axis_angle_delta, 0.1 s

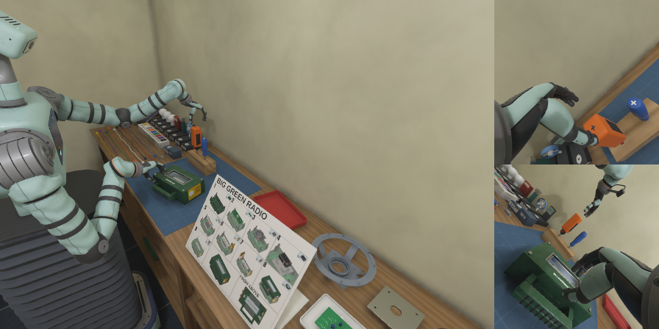R 370 30 125, 39 15 -91, 84 33 42, 34, tips 12 16 105, 18 63 105, 3 63 106. L 652 238 265, 0 0 -100, -99 -15 0, 66, tips 13 0 105, 18 -79 105, 4 -78 105. Base. Camera 207 -927 738, 47 72 -51, 85 -53 4

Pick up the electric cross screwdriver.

right position: -0.1 0.2 -1.6; gripper: 3.4; thumb: 0.0 0.0 0.0; index: 0.0 0.0 0.0; middle: 0.0 0.0 0.0
left position: -0.9 0.2 -1.5; rotation: -0.02 0.10 -0.99 0.5; gripper: 5.7; thumb: 0.0 -0.4 0.0; index: 0.0 0.5 0.0; middle: 0.0 0.5 0.0
base: 0.0 0.0 0.0
